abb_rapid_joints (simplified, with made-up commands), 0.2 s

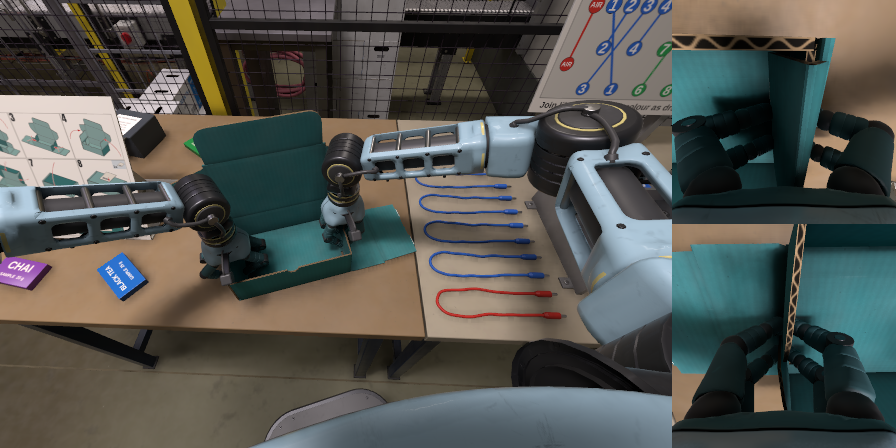R joints 85 37 -105 97 -96 72 152, 466 -133 19, 0 1 -100, 0 100 1, 0, tips 19 -6 131, 19 8 130, -19 6 130, -19 -8 131. L joints 95 27 -120 97 -89 62 159, 451 98 6, 0 0 -100, 0 100 0, 16, tips 19 16 107, 19 -16 107, -19 -16 108, -19 15 105. Torso joints 674. Base. Camera 124 -21 564, 56 -16 -81, -28 -96 0
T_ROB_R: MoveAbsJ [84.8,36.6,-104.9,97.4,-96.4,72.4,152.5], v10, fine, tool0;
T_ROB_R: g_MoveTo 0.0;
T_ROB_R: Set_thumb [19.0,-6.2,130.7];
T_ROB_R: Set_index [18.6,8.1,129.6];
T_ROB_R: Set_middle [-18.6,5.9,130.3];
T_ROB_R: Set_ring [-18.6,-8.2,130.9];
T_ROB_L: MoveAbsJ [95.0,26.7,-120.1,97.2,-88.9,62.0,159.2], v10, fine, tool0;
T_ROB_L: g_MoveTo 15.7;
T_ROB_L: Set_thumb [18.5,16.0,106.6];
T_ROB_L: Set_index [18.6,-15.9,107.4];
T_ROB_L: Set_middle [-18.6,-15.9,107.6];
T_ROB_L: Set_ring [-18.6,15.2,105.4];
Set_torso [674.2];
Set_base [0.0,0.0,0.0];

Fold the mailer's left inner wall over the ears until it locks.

T_ROB_R: MoveAbsJ [84.4,36.4,-105.1,96.7,-96.5,72.0,152.2], v20, fine, tool0;
T_ROB_R: Set_thumb [18.8,1.9,127.4];
T_ROB_R: Set_index [18.6,-2.2,125.4];
T_ROB_R: Set_middle [-18.6,-7.4,124.2];
T_ROB_R: Set_ring [-18.6,5.9,124.6];
T_ROB_L: MoveAbsJ [93.9,25.0,-121.3,95.4,-89.5,61.3,159.5], v40, fine, tool0;
T_ROB_L: g_MoveTo 0.0;
T_ROB_L: Set_thumb [18.5,13.0,103.3];
T_ROB_L: Set_index [18.6,-6.8,100.6];
T_ROB_L: Set_middle [-18.6,-6.2,100.6];
T_ROB_L: Set_ring [-18.6,6.6,101.1];
Set_torso [677.3];
